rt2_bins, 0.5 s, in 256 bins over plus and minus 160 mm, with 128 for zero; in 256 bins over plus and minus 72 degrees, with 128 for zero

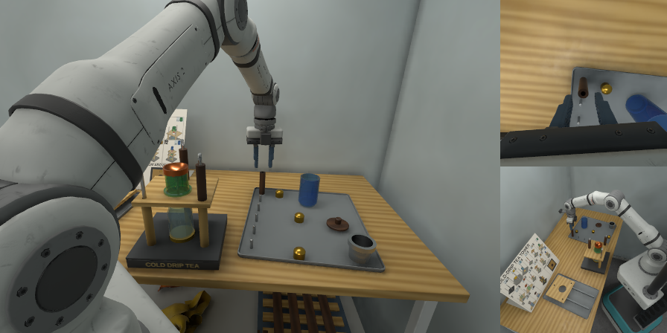R 684 270 116, 0 0 -100, 72 -69 0, 36. Base. Camera 67 -223 414, 69 62 -37, 67 -74 2

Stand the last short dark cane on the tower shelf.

0 128 128 97 128 129 127 172 128 128 128
